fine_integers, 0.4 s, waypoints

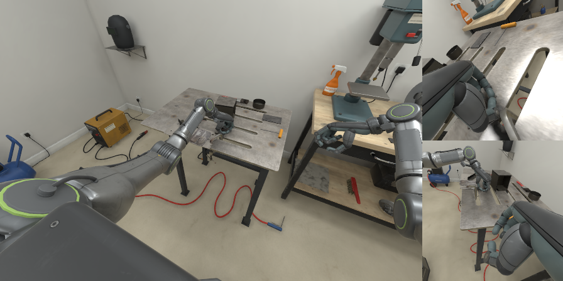R 768 -172 1028, -34 24 -91, 50 87 4, 6, tips 21 38 128, 21 74 129, 7 52 89, -12 48 79, -25 47 71. L 828 285 896, 0 -7 -100, -83 56 -4, 0, tips 21 -45 127, 22 -63 129, 8 -52 80, -11 -49 71, -25 -48 64. Head 26 42. Camera 133 37 1511, 66 33 -67, 44 -90 0
76765,-17222,102791,-6934,-26360,-2106,638,2081,3841,12795,2128,7362,12924,740,5155,8856,-1186,4798,7856,-2535,4655,7101,82841,28514,89579,14618,-27477,974,0,2053,-4475,12685,2241,-6281,12936,797,-5219,7958,-1143,-4857,7094,-2546,-4807,6400,4595,7343

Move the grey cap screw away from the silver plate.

76767,-17226,102794,-6938,-26361,-2096,612,2086,3825,12756,2113,7376,12923,733,5199,8853,-1193,4791,7879,-2496,4648,7133,82854,28532,90580,14616,-27474,965,7,2072,-4607,12638,2234,-6041,12837,790,-5196,7967,-1148,-4850,7087,-2517,-4815,6385,4593,7337
